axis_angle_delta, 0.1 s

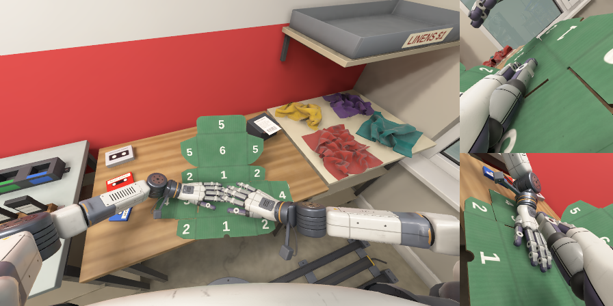R 357 -66 788, 20 32 -92, 50 78 38, 28, tips 56 104 74, 27 141 100, 4 153 103, -17 142 102, -40 123 85. L 438 71 684, -3 -45 -89, 5 89 -45, 30, tips 56 -104 74, 27 -144 95, 4 -155 101, -18 -146 96, -40 -123 85. Base. Camera 125 -4 1379, 65 -3 -76, -5 -100 0

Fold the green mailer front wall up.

right position: -1.5 1.6 2.3; rotation: -0.06 0.00 -1.00 9.0; gripper: 2.7; thumb: 0.0 0.0 0.0; index: 0.0 -0.1 0.0; middle: 0.0 0.0 0.0; ring: 0.0 0.3 -0.4; little: 0.0 0.0 0.0
left position: -0.1 0.1 -0.7; rotation: 0.99 -0.12 0.05 1.4; gripper: 2.8; thumb: 0.0 0.1 0.1; index: 0.0 0.3 0.3; middle: 0.0 0.3 0.3; ring: 0.0 0.2 0.2; little: 0.1 0.0 0.1
base: 0.0 0.0 0.0
